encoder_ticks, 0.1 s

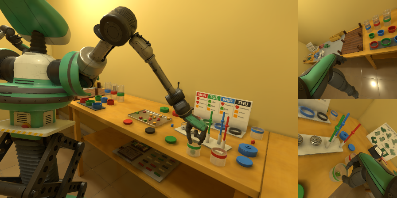R joints 44 143 -99 111 -120 24 -82, 44 -719 68, -1 0 -100, -3 -100 0, 11, tips 15 29 124, 15 65 125, 7 44 65, -10 42 58, -21 39 53. L joints -10 83 63 123 90 -98 26, 378 382 340, 0 0 -100, -100 0 0, 96, tips 15 12 123, 21 -106 124, 4 -106 125, -13 -107 122, -28 -104 102. Torso joints 232. Base. Camera -580 -591 408, 96 13 -25, 15 -99 5
2548,3679,926,3316,687,2322,1110,11,15,29,124,15,65,125,7,44,65,-10,42,58,-21,39,53,1930,2988,2761,3443,3075,931,2347,96,15,12,123,21,-106,124,4,-106,125,-13,-107,122,-28,-104,102,232,0,0,2048

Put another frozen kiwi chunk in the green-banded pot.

2475,3669,938,3315,666,2276,1178,12,15,28,124,15,64,125,7,44,70,-10,41,62,-21,39,56,1930,2988,2760,3443,3075,931,2347,96,15,12,123,21,-106,124,4,-106,125,-13,-107,122,-28,-104,102,232,0,0,2048
